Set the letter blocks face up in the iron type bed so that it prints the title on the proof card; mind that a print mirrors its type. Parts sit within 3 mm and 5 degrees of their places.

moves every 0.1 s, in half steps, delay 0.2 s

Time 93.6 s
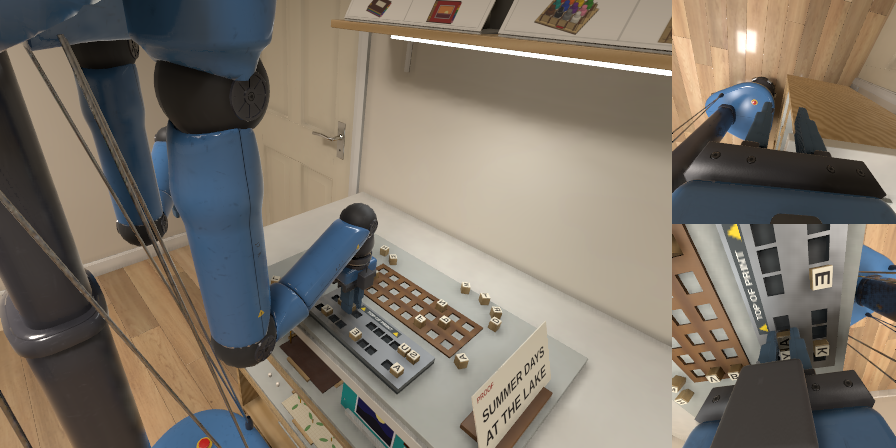C531 R517659419500600500425500434019e470615356 L390651510500600500575500566034e399615434

hold
hold
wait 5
R500480500
R501462502
R507462512500494500500
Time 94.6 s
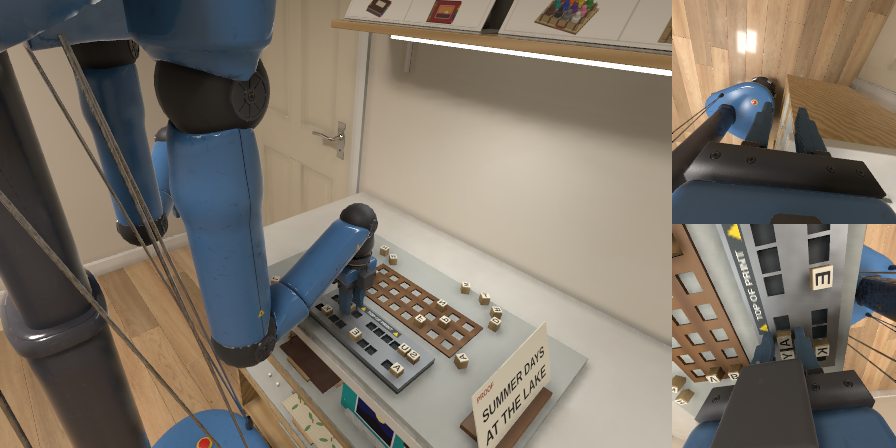C531 R517659419500600500425500434031e470615356 L390651510500600500575500566034e399615434

R516470528500486500500
R532484552500476500500
R545494574500464500500
R553498588500458500500
R557500591500458500500
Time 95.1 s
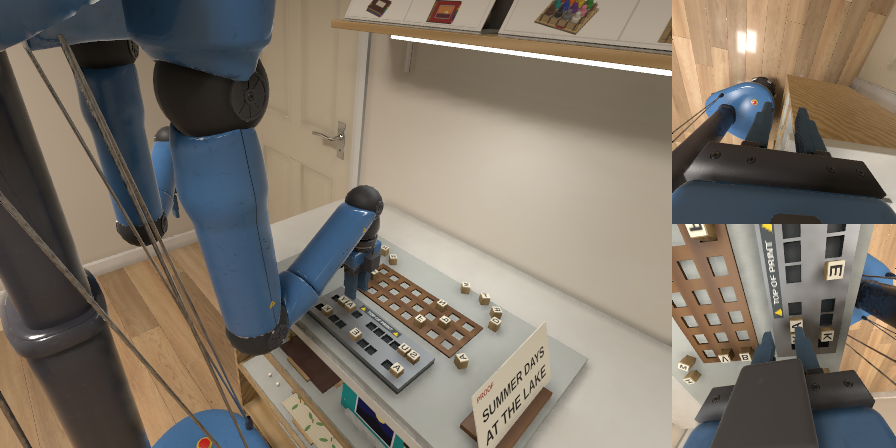C531 R521651426500600500433500426031e476615364 L390651510500600500575500566034e399615434

R556500590500458500500
R553498588502456499500
R554498590502456499500
R554500590502458499500
R550502585502460499500
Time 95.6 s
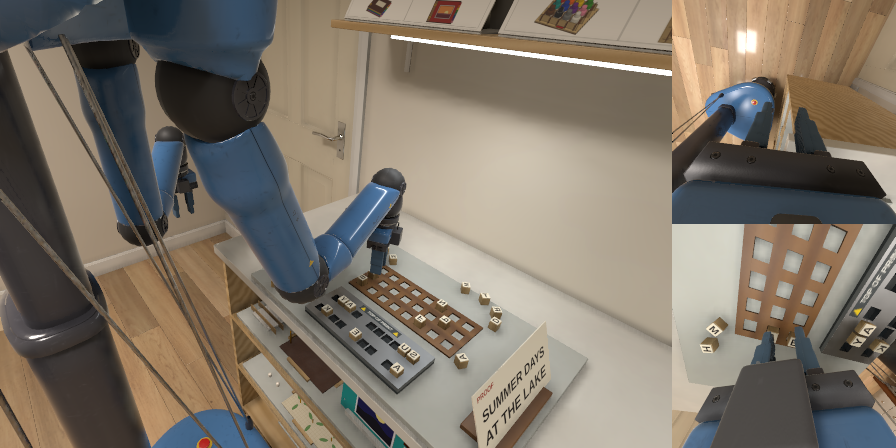C531 R536651450500600499468499405031e491607386 L391651510500600500575500566034e399615434

R544508575502464499500
R532514552502474499500
R518518527502486499500
R506514510502494499500
hold
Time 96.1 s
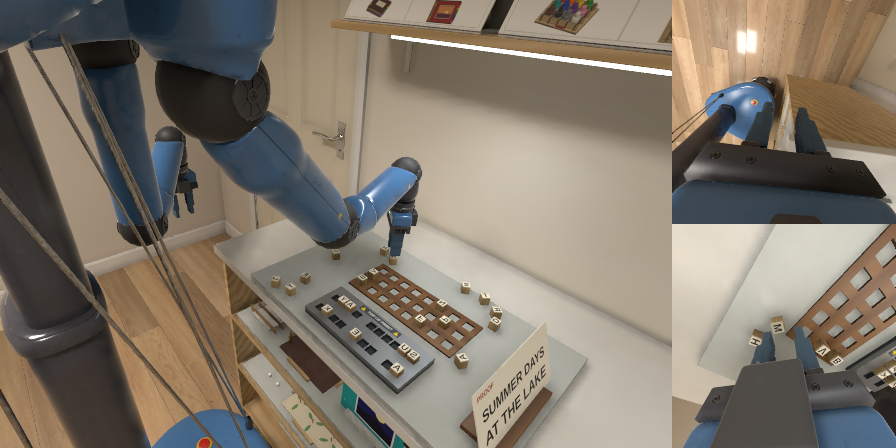C531 R549653471499600499502499400031e504592405 L391651510500600500575500566034e399615434

hold
hold
R500512500
R502524499
R502528499
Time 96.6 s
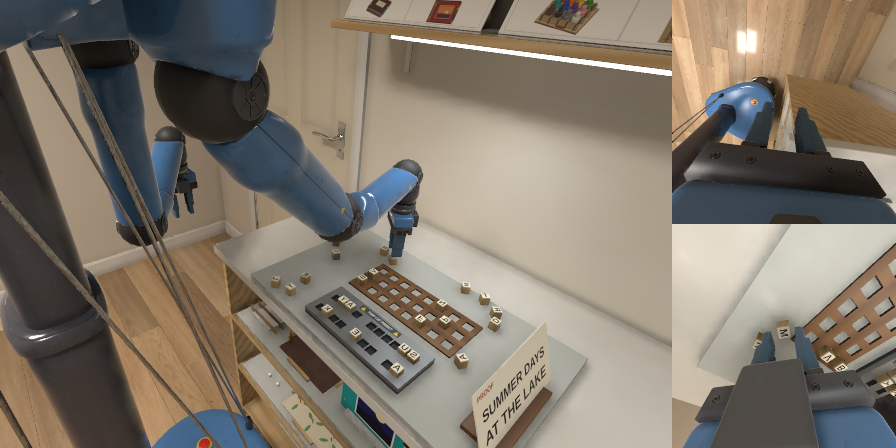C531 R549654473500600500505500400031e505590407 L390651510500600500575500566034e399615434

R500526500
R500516500
hold
hold
R498498501500500500469
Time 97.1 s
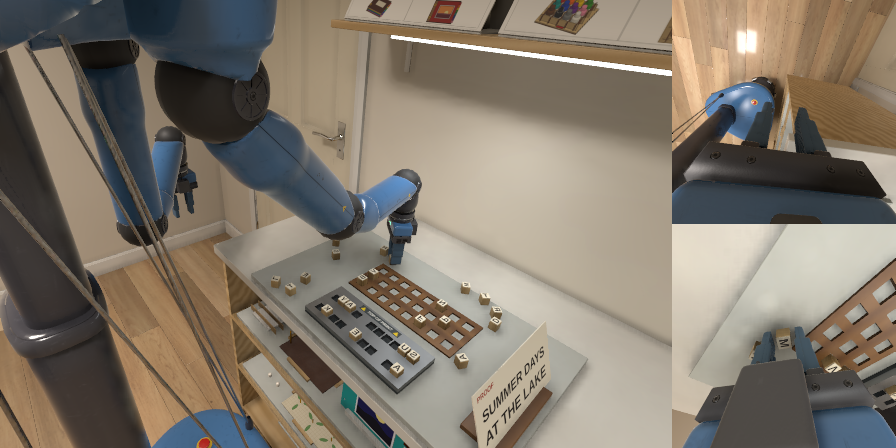C531 R550661473500600500505500400031e505590407 L391651510500600500575500566034e399615434

hold
hold
hold
hold
hold
hold
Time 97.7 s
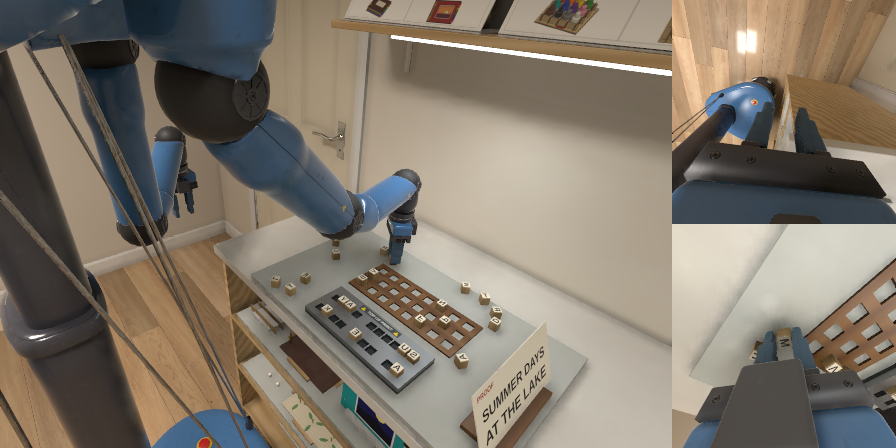C531 R549661473500600500505500400020e505590407 L391651510500600500575500566034e399615434

hold
R499472498
R500446496500498500500
R498450484500486500500
R494468464500472500500
R492486432500446500500
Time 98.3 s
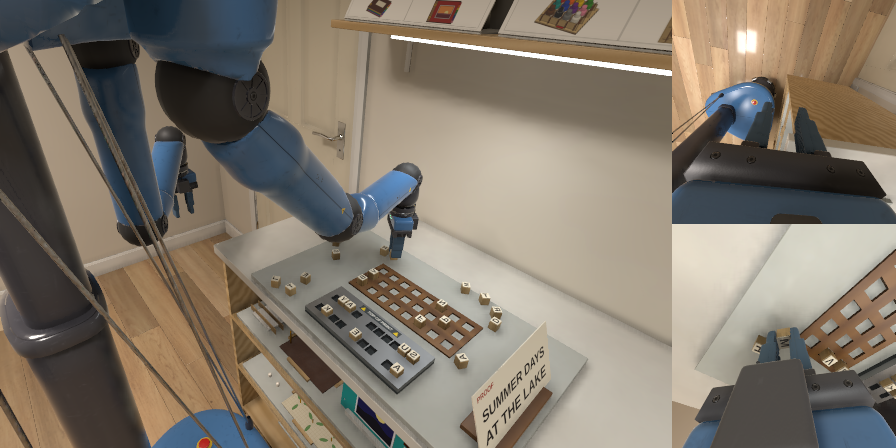C531 R550655473500600500506500400019e505591406 L391651510500600500575500566034e399615434

R489498403498422501500
R486502387498412501500
R485500383499408498500
R485500383499406498500
R485502383498404501500
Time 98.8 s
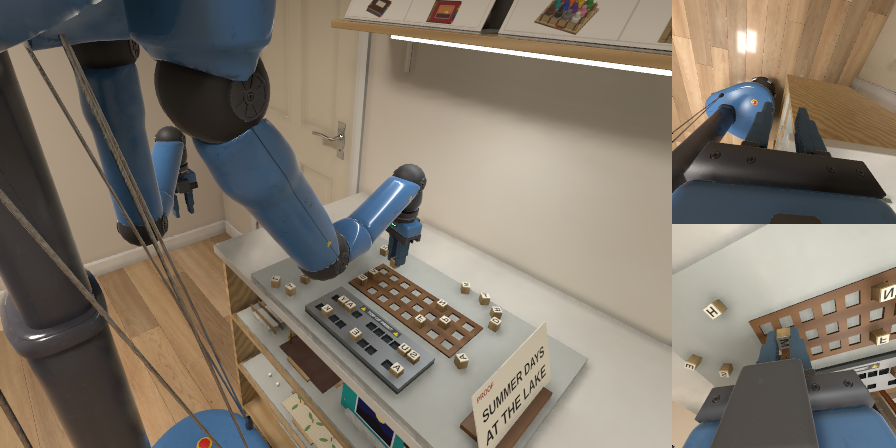C531 R547650452500600501559501419019e498603390 L391651510500600500575500566034e399615434

R485502383498404501500
R485502383497406499500
R484502388497408499500
R486502391497414499500
R487502404497424499500
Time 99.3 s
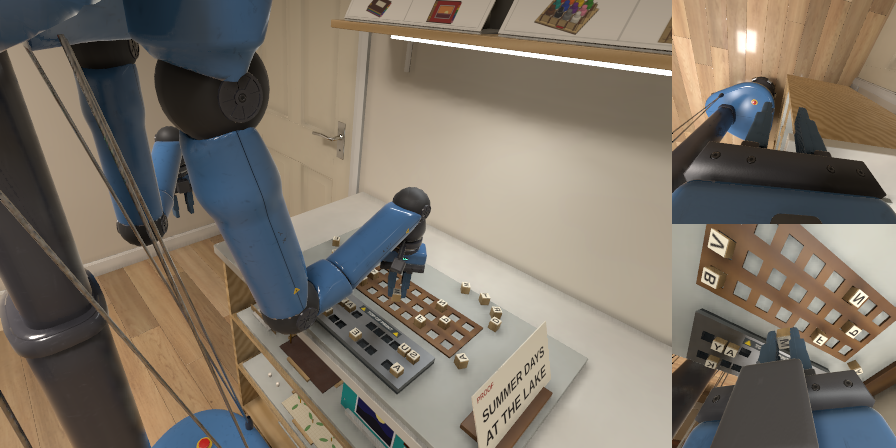C531 R543650420500600501600500496019e485613369 L391651510500600500575500566034e399615434

R490502422498436501500
R494504442498452501500
R497508460500468500500
R498508479499482498500
R498504490499492498500
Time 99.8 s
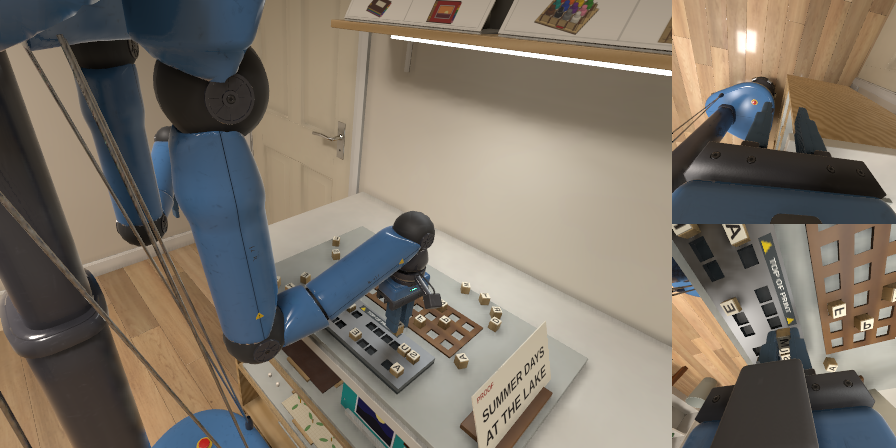C531 R539651397500600500581500558019e474615357 L390651510500600500575500566034e399615434

R498502496
hold
hold
hold
hold
R500510500
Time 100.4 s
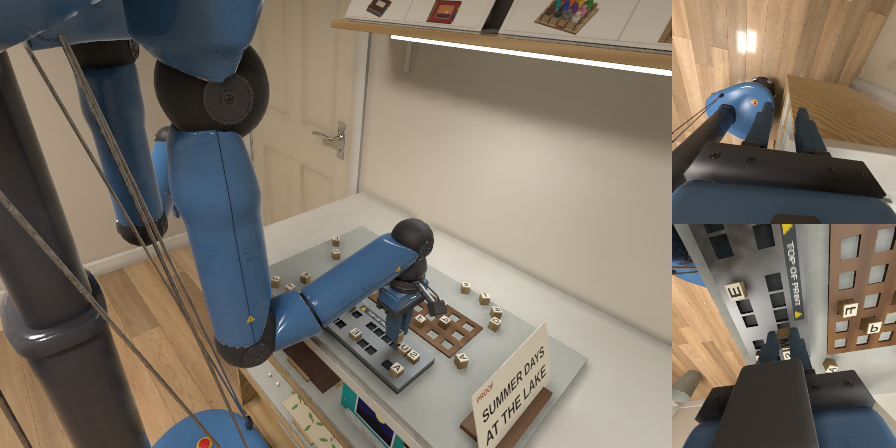C531 R539652394500600500576500565019e472615356 L390651510500600500575500566034e399615434

R499520498
R499522498
R500520500
R500516500
R500516500
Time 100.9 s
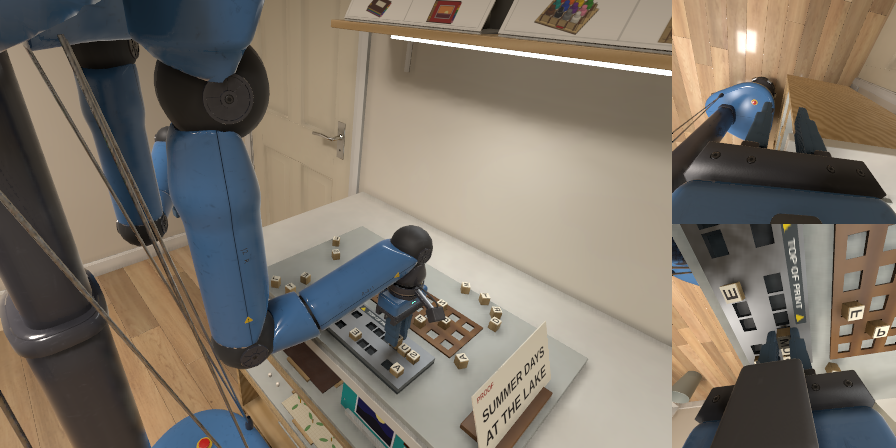C531 R539656393500600500576500565019e471615356 L390651510500600500575500566034e399615434

R500516500
hold
hold
hold
R500500500501498502515
hold
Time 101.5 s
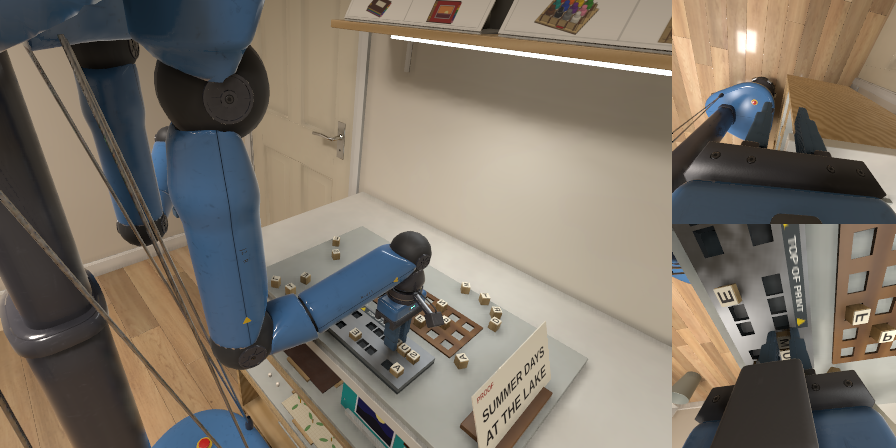C531 R539659393500600500576500565019e470615355 L390651510500600500575500566034e399615434

R500500500500500500500
hold
hold
hold
hold
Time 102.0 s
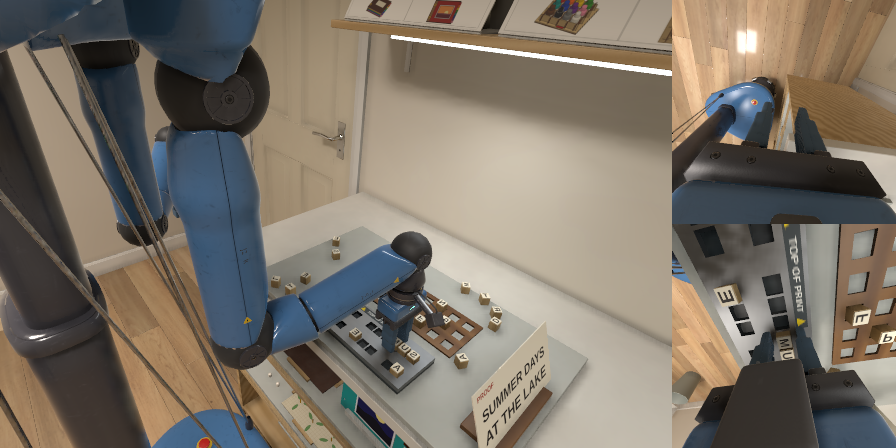C531 R539659393500600500575500566034e470615355 L391651510500600500575500566034e399615434

hold
R502480499
R503462501500502500500
R515462505500510500500
R532470509500522500500
R559482517500542500500
R584494526498562501500
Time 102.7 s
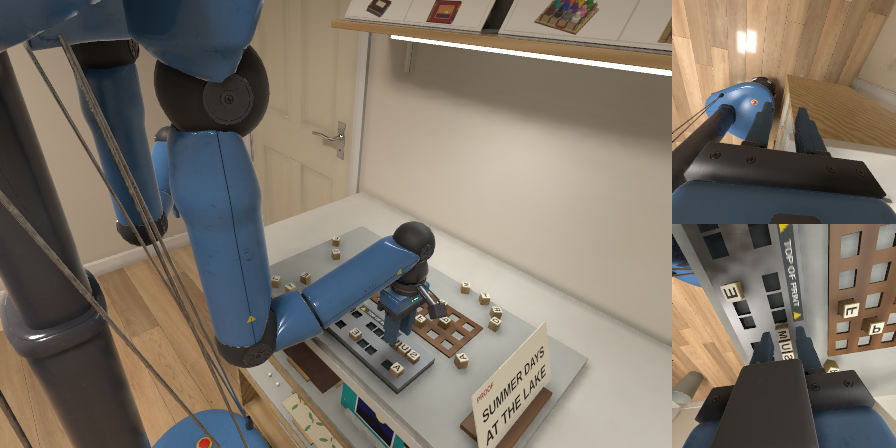C531 R540653394500600500578500563034e473615357 L390651510500600500575500566034e399615434

R599500531498572501500
R602500532500574500500
R601500530502574499500
R601498530502574499500
R601498530499574498500
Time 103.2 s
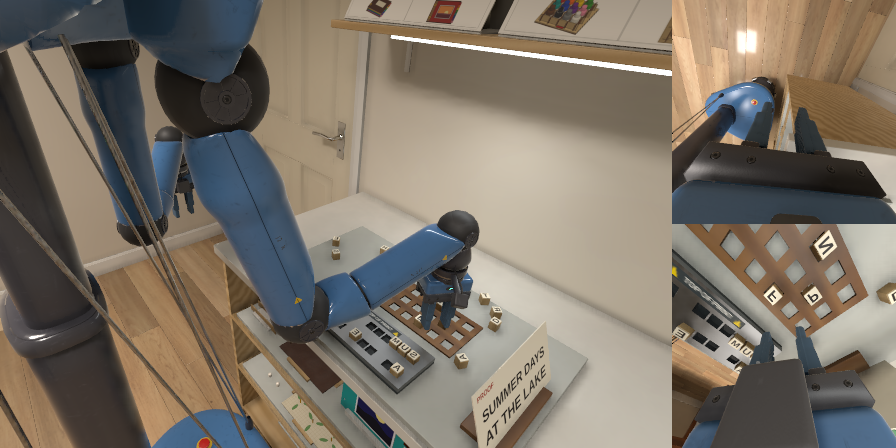C531 R563651401499600500599501511034e494611367 L391651510500600500575500566034e399615434

R601500530499574498500
R595502531499570498500
R582508527501560497500
R557514518501542497500
R532518509502524499500
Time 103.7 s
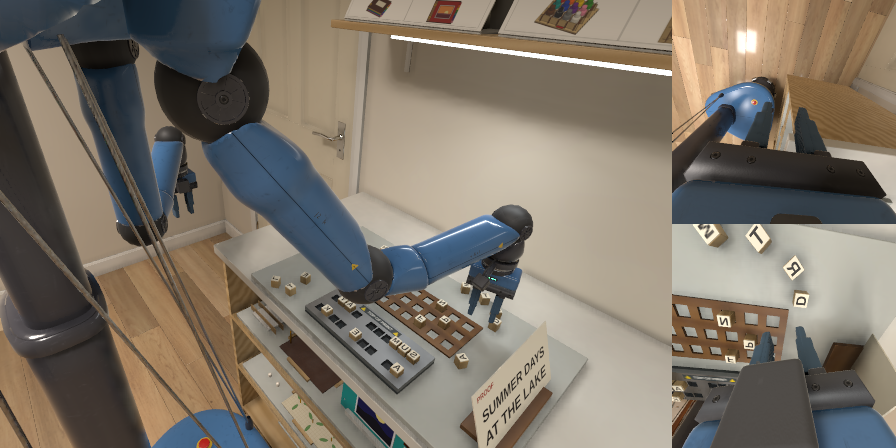C531 R591651409499600499583500444034e518598377 L390651510500600500575500566034e399615434

R512512504502512499500
R503504501
hold
hold
R500512500500502500500
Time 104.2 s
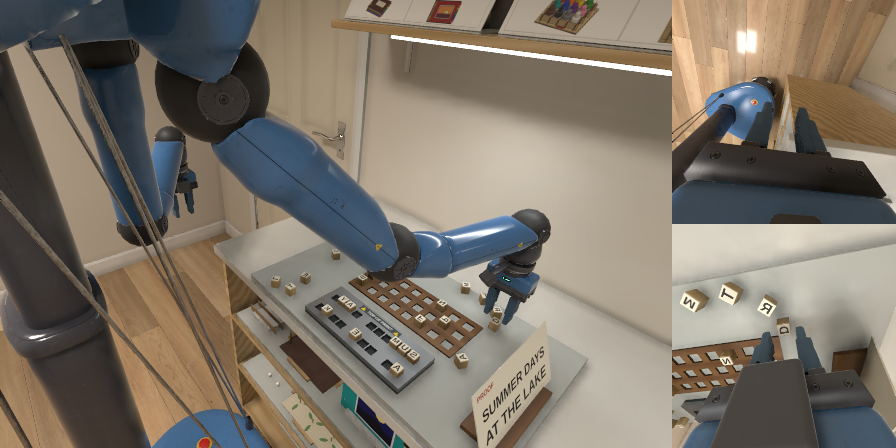C531 R599654412499600500567501426034e526591380 L391651510500600500575500566034e399615434

R500524500500504500500
R500528500
R500526500
R500514500499500498500
R499504498
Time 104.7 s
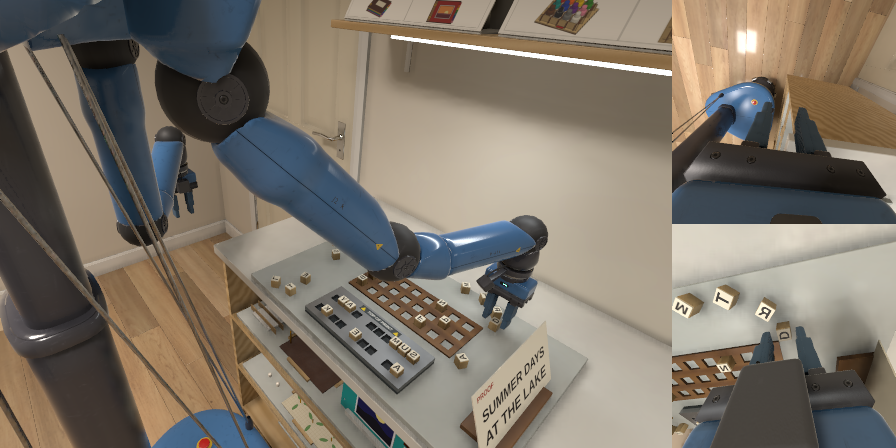C531 R599659412500600500566501425034e527591380 L391651510500600500575500566034e399615434

hold
R500500500500500500466
hold
hold
hold
hold
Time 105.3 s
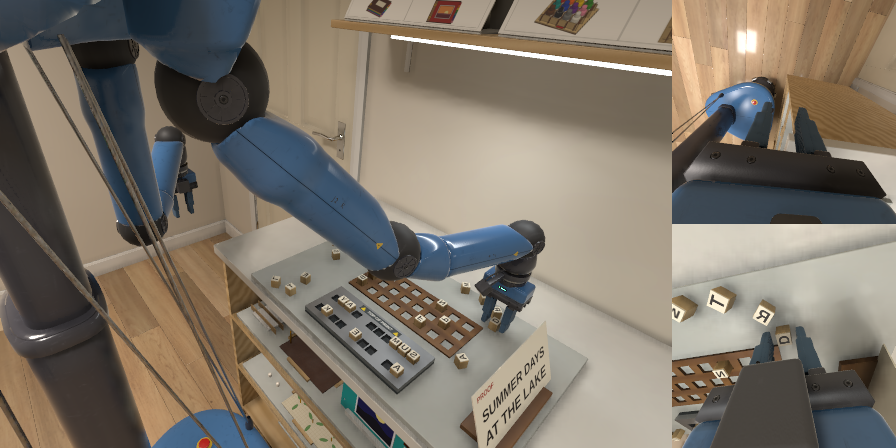C531 R599661412500600500566500425034e527591380 L390651510500600500575500566034e399615434

hold
hold
hold
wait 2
R500470500
R497446499
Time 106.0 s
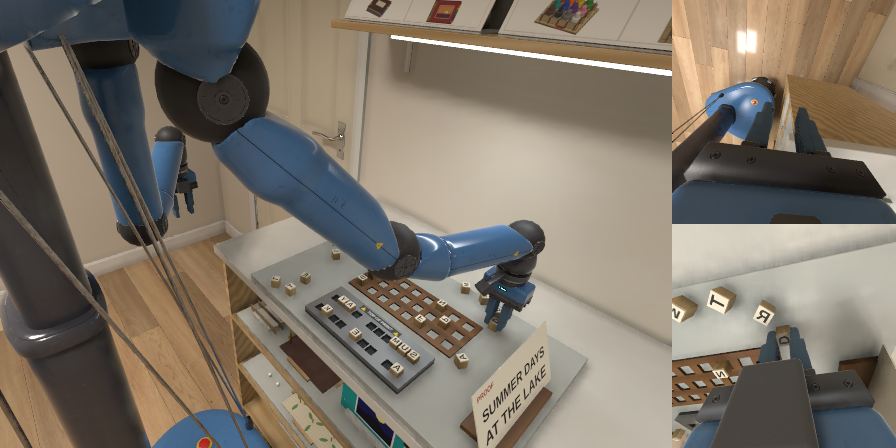C531 R599661412500600500566500425019e527591380 L391651510500600500575500566034e399615434

R483450500500492500500
R463468500501480502500
R432486502499462503500
R405496504498446501500
R389500504500438500500
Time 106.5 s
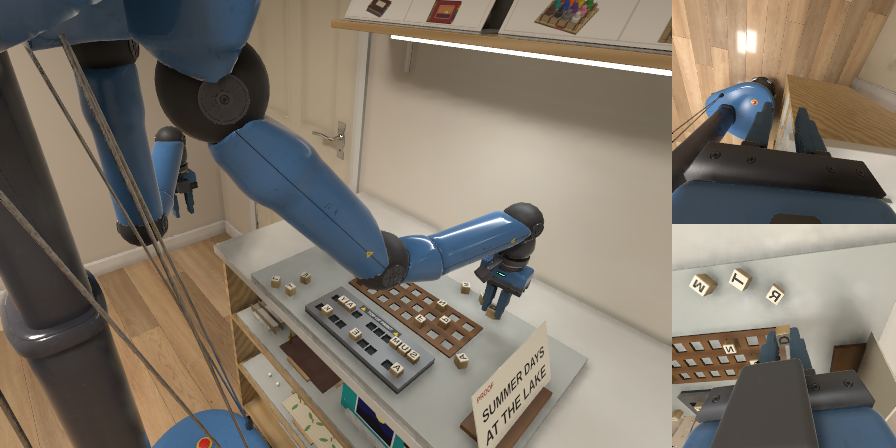C531 R594651412500600500574500433019e523594379 L391651510500600500575500566034e399615434

R383502504500434500500
R382502503498434501500
R382502503499434503500
R383502504499432503500
R383502504501434502500
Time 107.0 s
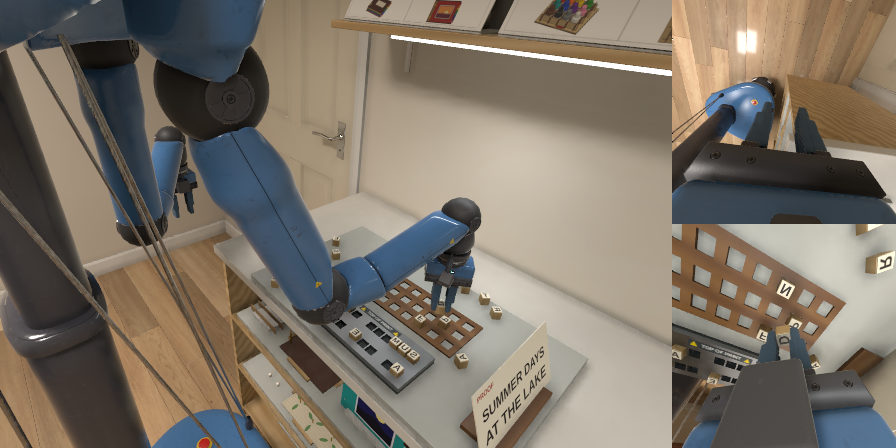C531 R563650413501600500599499487019e499609373 L390651510500600500575500566034e399615434

R387500505501436502500
R394500504499438503500
R406502504499446503500
R421504502501456502500
R442506502500468500500
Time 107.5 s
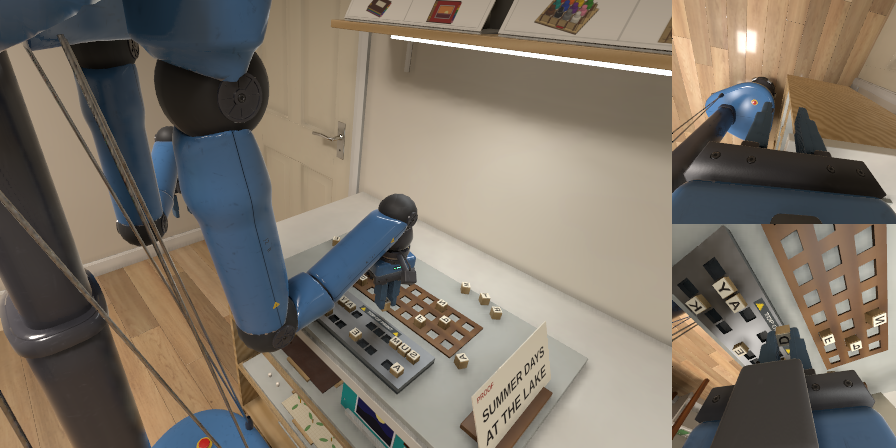C531 R533650414500600500589500546019e478614363 L390651510500600500575500566034e399615434

R461508501500476500500
R478508500501486502500
R490506502
R496502502500498500500
hold
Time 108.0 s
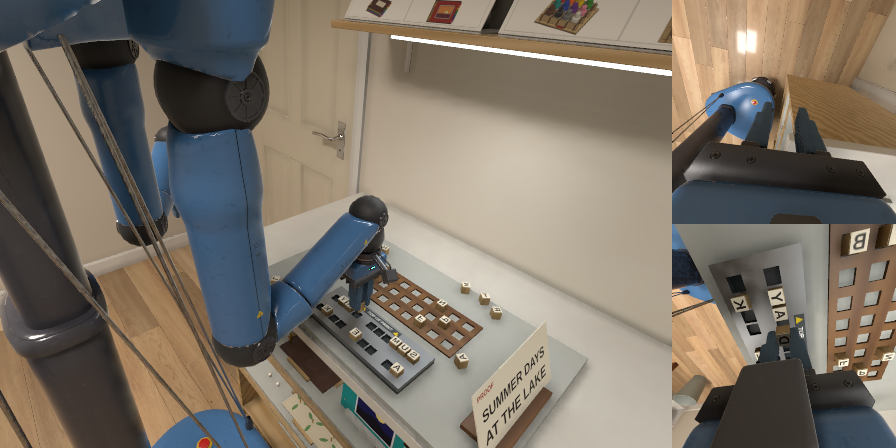C531 R521652415500600500576500565019e471615356 L390651510500600500575500566034e399615434

hold
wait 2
R500510500500502500500
R500522500
R500522500
R500518500
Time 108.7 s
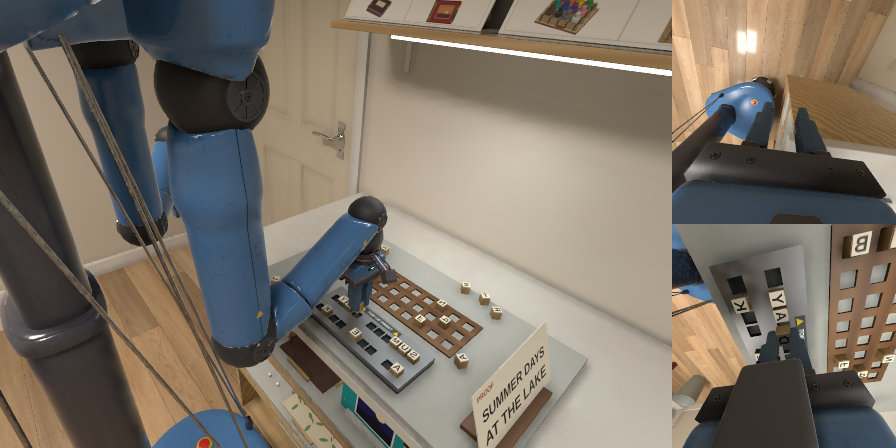C531 R520653415500600500576500565019e471615356 L390651510500600500575500566034e399615434

R500516500
R500516500
R500510500
hold
hold
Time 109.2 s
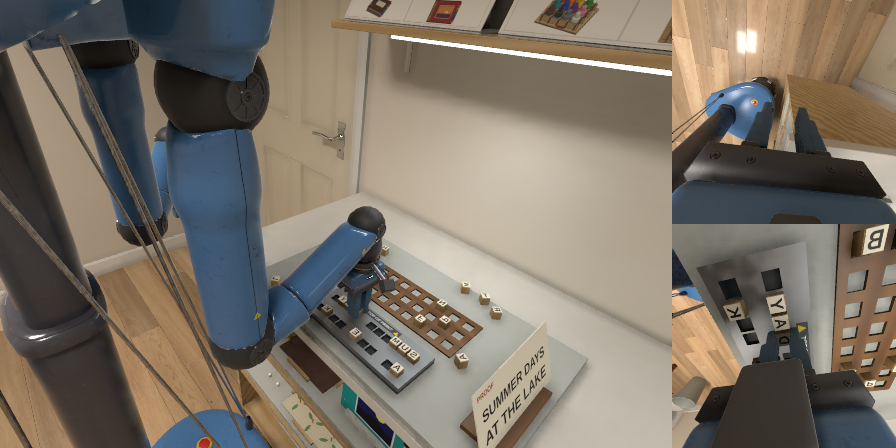C531 R520659415500600500576500565019e470615355 L390651510500600500575500566034e399615434

R500500500500500500515
hold
hold
hold
hold
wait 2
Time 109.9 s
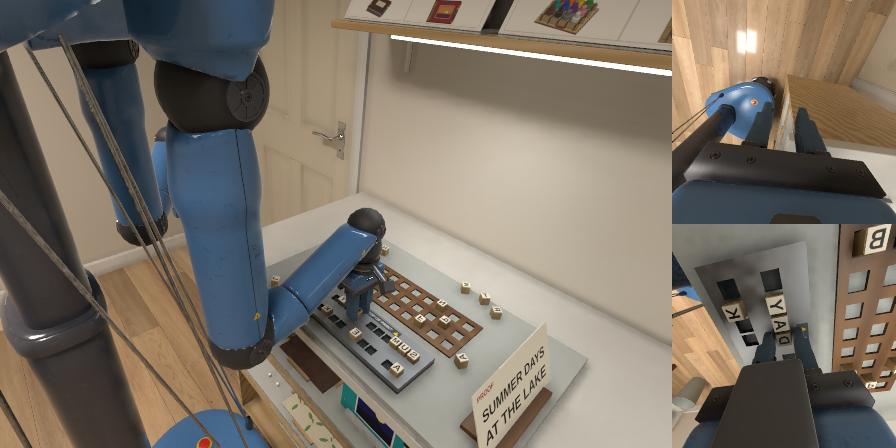C531 R520659415500600500576500565034e470615355 L390651510500600500575500566034e399615434

hold
R500480500
R503462501
R516462507501506502500
R536470514503514503500
R570482528505526502500
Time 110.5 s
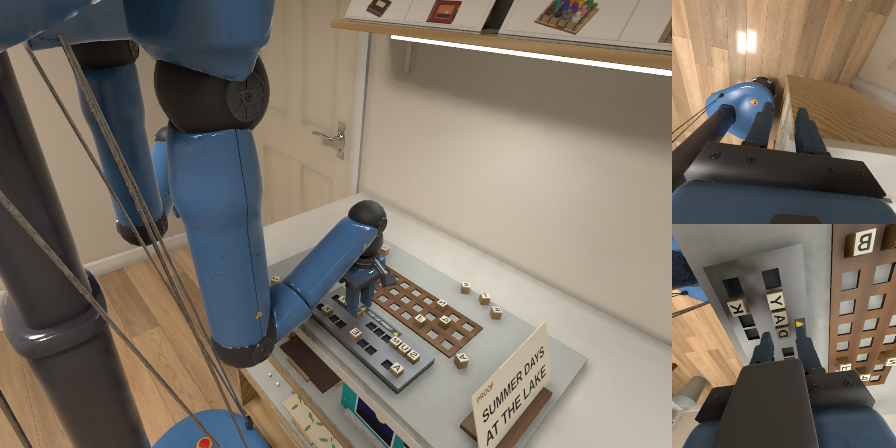C531 R521654415500600500576500565034e470615356 L390651510500600500575500566034e399615434

R598494540506536504500
R614500546507542506500
R621500548509544505500
R621498548510544503500
R621498548511544500500
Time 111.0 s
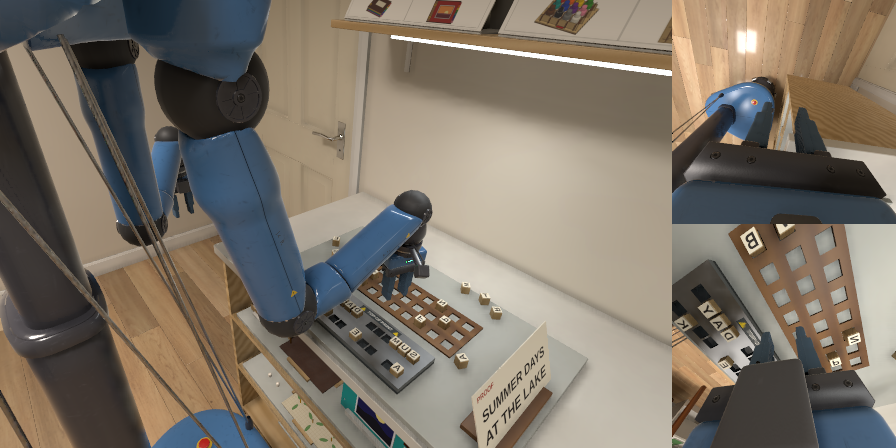C531 R545651425496600506592501538034e486613369 L390651510500600500575500566034e399615434

R621498548511544500500
R621498548511542500500
R613502545510540498500
R600506539509536496500
R570512528507526497500
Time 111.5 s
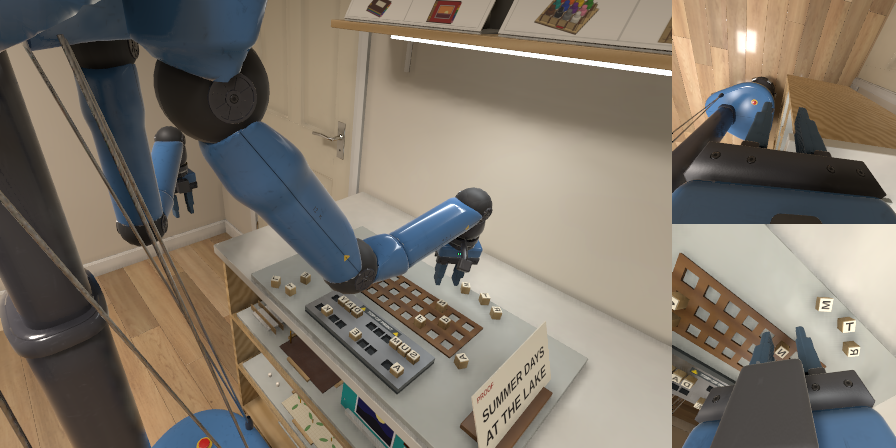C531 R579651438499599517600501498034e511601383 L390651510500600500575500566034e399615434

R539518516504516498500
R516514507
hold
R500500500501500497500
hold
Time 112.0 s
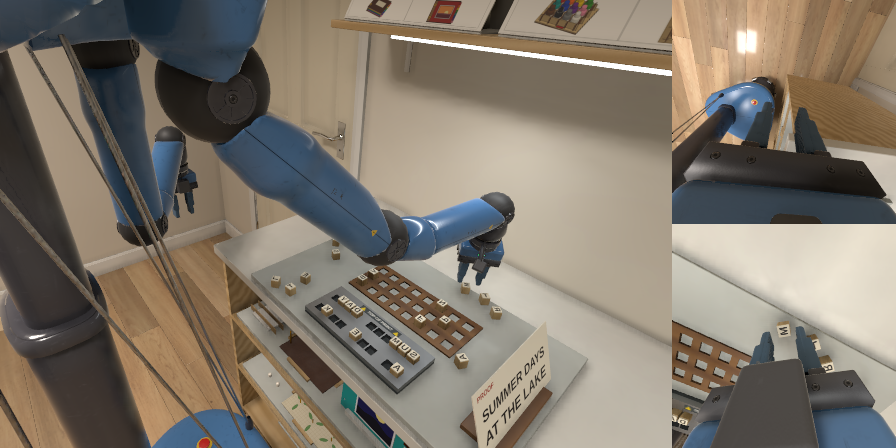C531 R592654443503598520598501481034e523590389 L391651510500600500575500566034e399615434

R498502501
R499512503
R499524503500498500500
R499528503
R498526501
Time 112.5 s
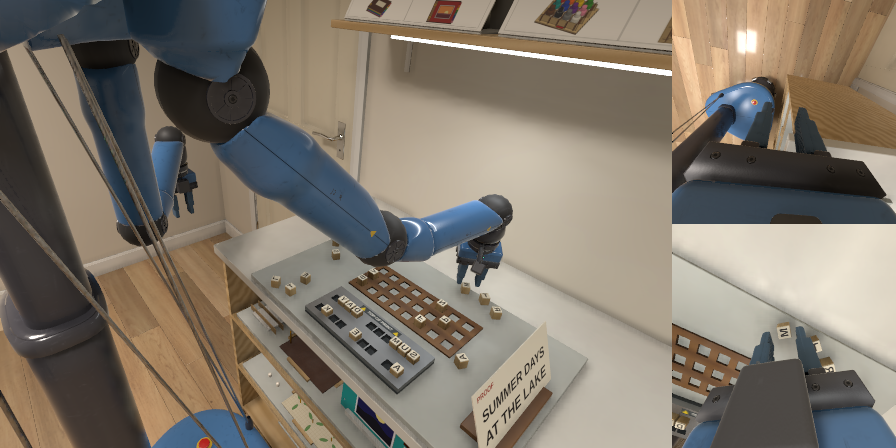C531 R592656443504598520598500481034e523590389 L391651510500600500575500566034e399615434

R500514500
hold
hold
R499498498500500500466
hold
hold
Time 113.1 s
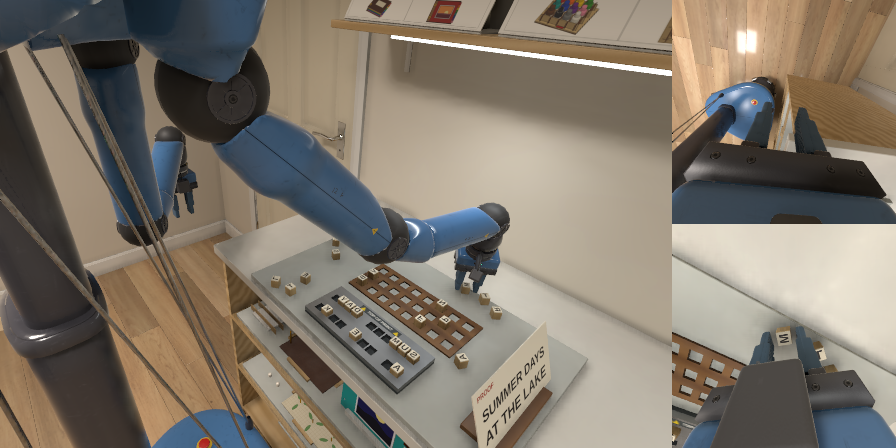C531 R592660444504598520598500482034e523589389 L391651510500600500575500566034e399615434

R500500500
hold
hold
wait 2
R500472500
R497446499500502500500
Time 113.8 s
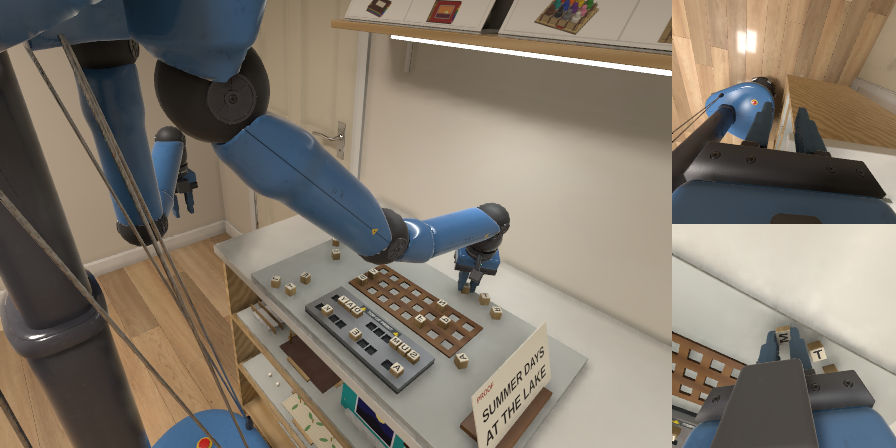C531 R592660443504598520598500482019e523589389 L391651510500600500575500566034e399615434

R487452490500512500500
R475470480500528500500
R454486462500554500500
R434498445499578503500
R422502437499590503500
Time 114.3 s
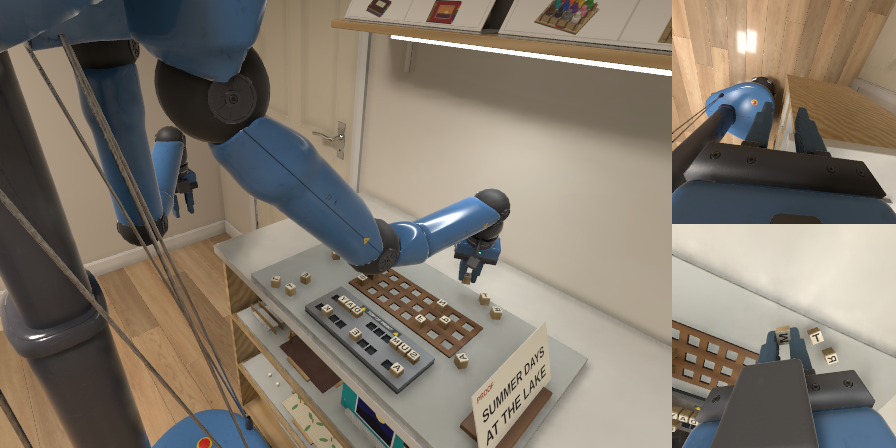C531 R590651442507598520596500471019e518594386 L391651510500600500575500566034e399615434

R419502434500592500500
R416502433500594500500
R416502431499596503500
R416502431499596503500
R416502433498594501500
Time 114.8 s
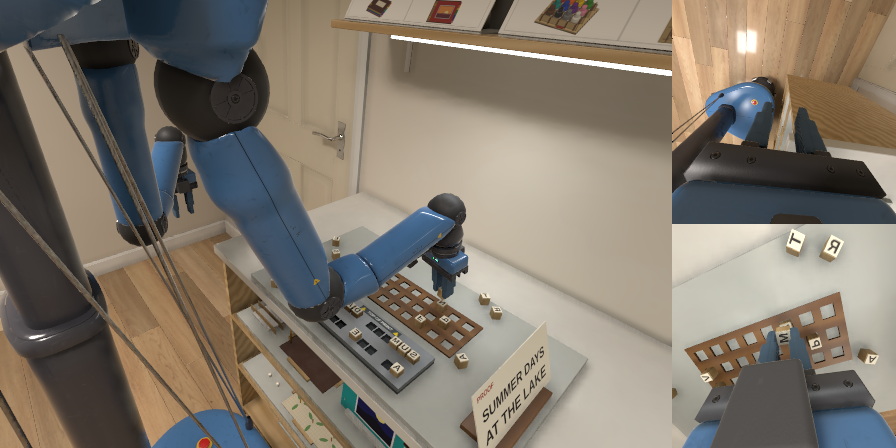C531 R569650425519598510543500410019e495610373 L390651510500600500575500566034e399615434

R419502434498592501500
R422502435501588502500
R430504444501578502500
R441504455498564501500
R456506466498548501500
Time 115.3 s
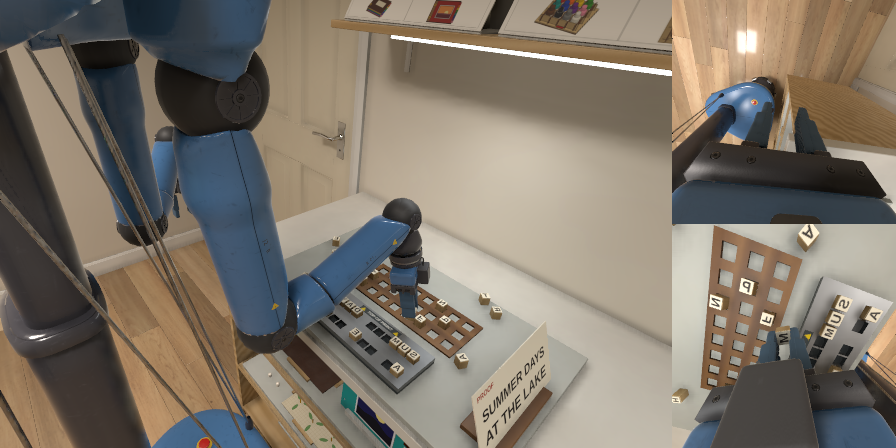C531 R546650406519598492458501409019e477615361 L390651510500600500575500566034e399615434

R471506477500532500500
R484506487500518500500
R493504494498508501500
hold
hold
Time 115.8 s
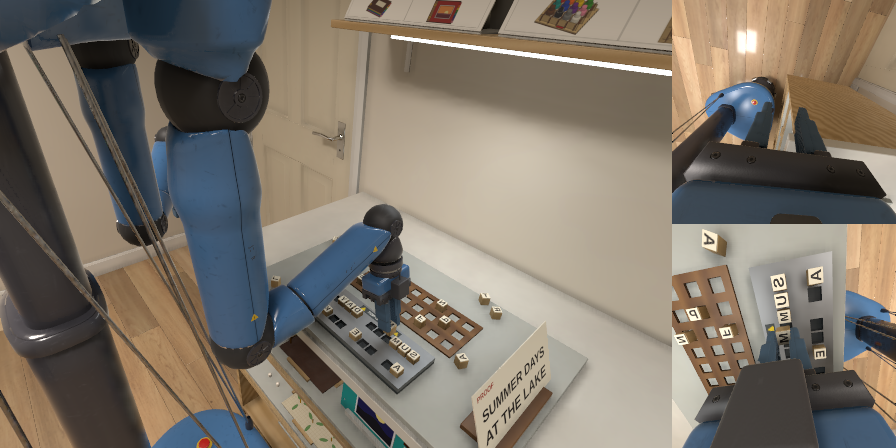C531 R536651398514598485425501433019e470615355 L390651510500600500575500566034e399615434

R500500500
hold
hold
R498512501
R498522501
R499522498503498501500
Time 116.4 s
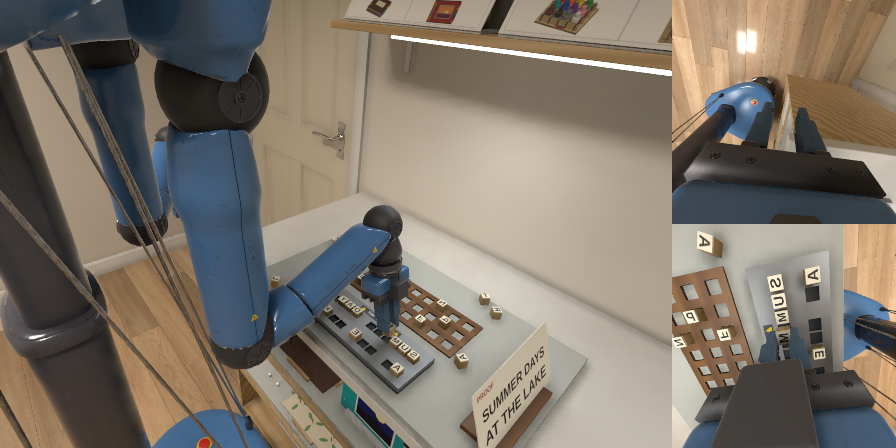C531 R535652398514598484425500434019e470615355 L390651510500600500575500566034e399615434

R500518500
R500516500500500500500
R500514500
R500510500
hold
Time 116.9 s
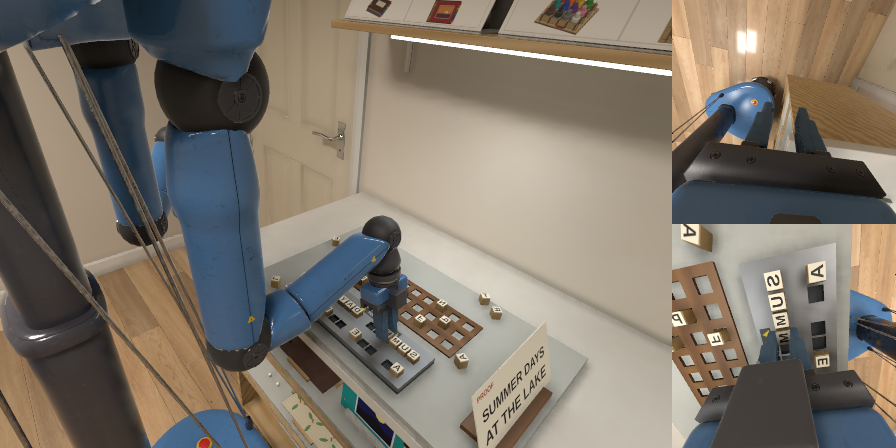C531 R535658398514598484425500434019e469615354 L390651510500600500575500566034e399615434

hold
R500500500
hold
hold
hold
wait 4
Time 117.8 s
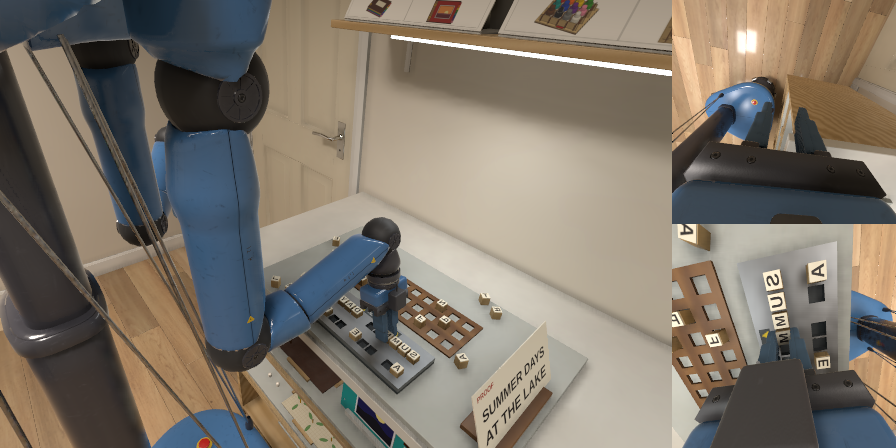C531 R535658398514598484425500434019e469615354 L390651510500600500575500566034e399615434

R500500500500500500515
hold
hold
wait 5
R500480500
R503464501
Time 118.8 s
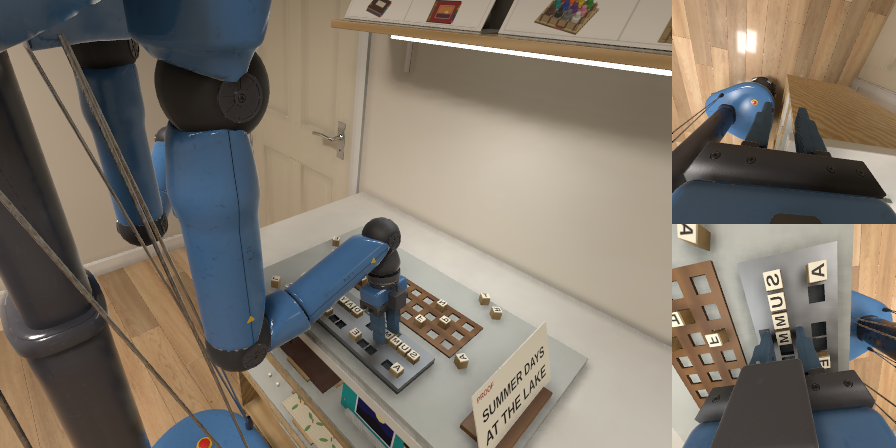C531 R535658398514598484425500434034e469615354 L390651510500600500575500566034e399615434

R515464509500494500500
R534470519500488500500
R564484535500478500500
R591496549500466500500
R606500558500462500500
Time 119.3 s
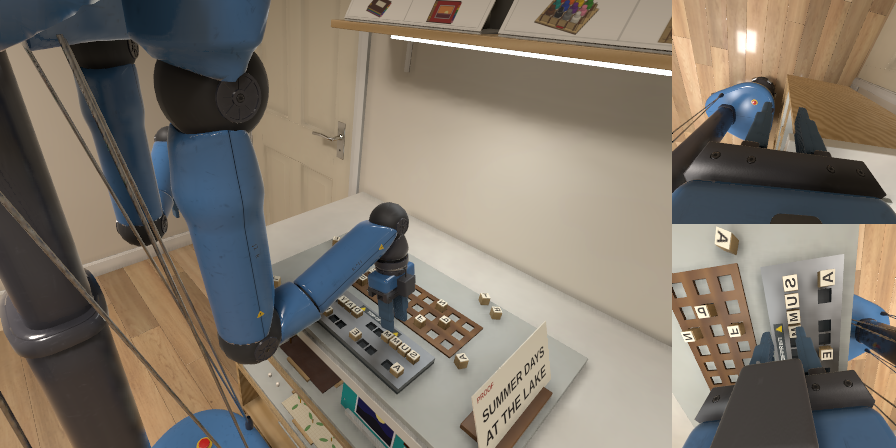C531 R541651401515598486430500429034e473615358 L390651510500600500575500566034e399615434

R611500561500460500500
R612498562500458500500
R609498561501460497500
R609498561501460497500
R609498561502460499500
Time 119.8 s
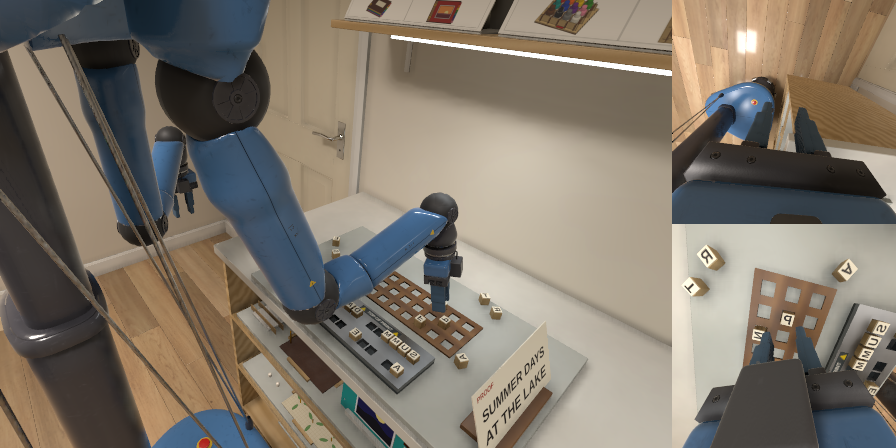C531 R570651417518598491461499408034e494610374 L391651510500600500575500566034e399615434

R601502558502462499500
R589506550501466497500
R564512535501476497500
R534518521502486499500
R513514510
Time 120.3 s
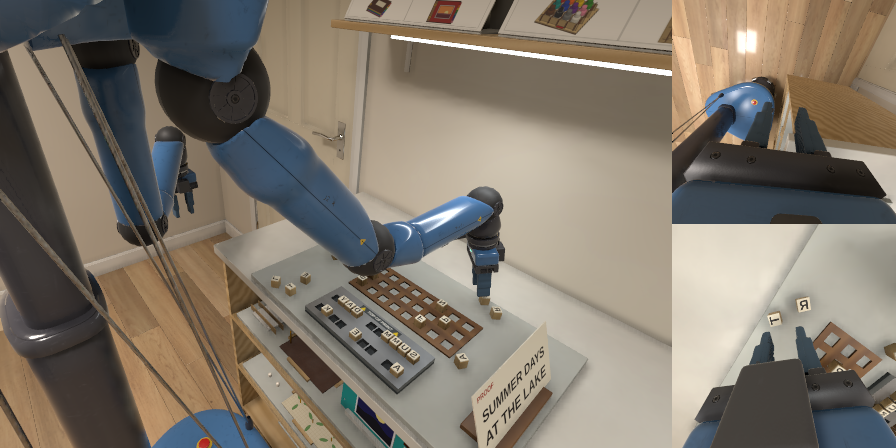C531 R598652432520598498494500400034e518594388 L391651510500600500575500566034e399615434

hold
hold
hold
R500512500
R501524497
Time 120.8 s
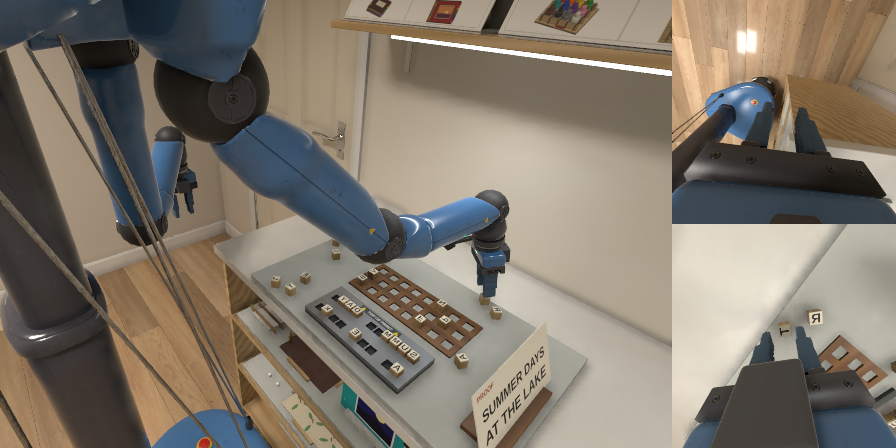C531 R600654434520598500498500400034e522590390 L390651510500600500575500566034e399615434

R501528497
R500526500
R498516501
hold
hold
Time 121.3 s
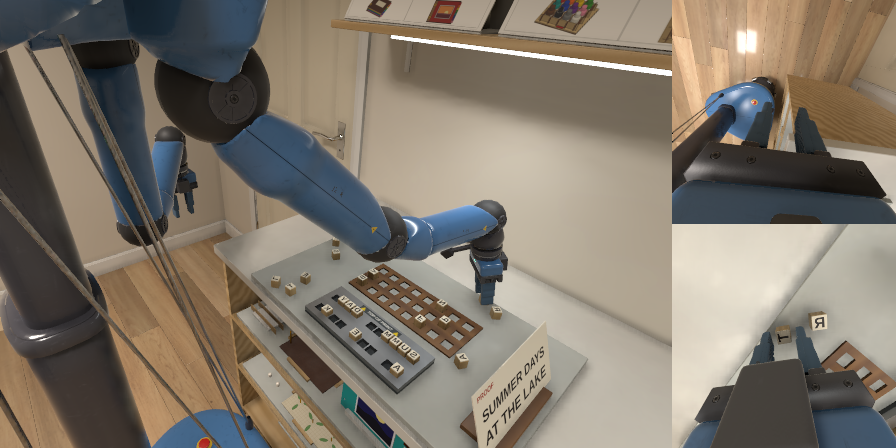C531 R601660434520598500498500400034e523589390 L391651510500600500575500566034e399615434

R500498500500500500466
hold
hold
hold
hold
hold
